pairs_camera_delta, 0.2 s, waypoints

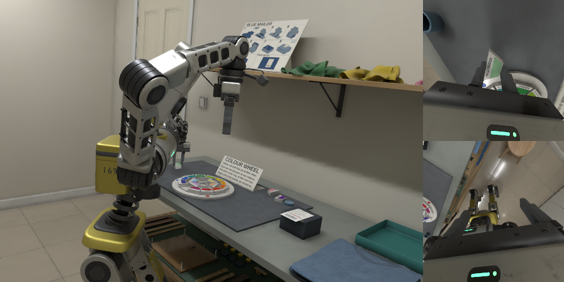R 42 -41 938, -9 97 20, -5 20 -98, 110. L -182 123 1860, -10 97 21, 96 4 26, 32. Base. Camera 598, 9 -97 -20

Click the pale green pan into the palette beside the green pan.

R: position x=-1 y=+0 z=+0 | L: position x=+40 y=+10 z=-29 rotation rx=-2.7 ry=+23.8 rz=+5.1 grip=-32 | base forward=+0 left=+0 turn_left=+0.0
